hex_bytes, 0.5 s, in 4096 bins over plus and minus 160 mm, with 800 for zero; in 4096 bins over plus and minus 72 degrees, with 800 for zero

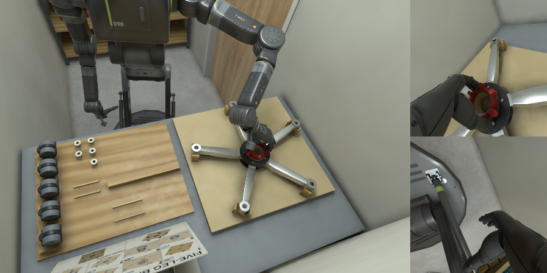R -431 1288 970, 50 54 68, -69 72 -7, 96, tips 15 -12 123, 21 106 124, 4 106 125, -12 107 122, -28 104 102. L 302 863 515, 0 100 1, -100 0 -7, 71, tips 15 -2 124, 24 -88 125, 6 -87 125, -10 -42 56, -22 -41 51. Base. Camera 1776, 9 84 54, 99 -11 0

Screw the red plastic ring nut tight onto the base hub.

8008008008008008000008008008008008008008008008008008008008008008008077F58388048048416A7800800800800800800800800800800800800800800800800800800
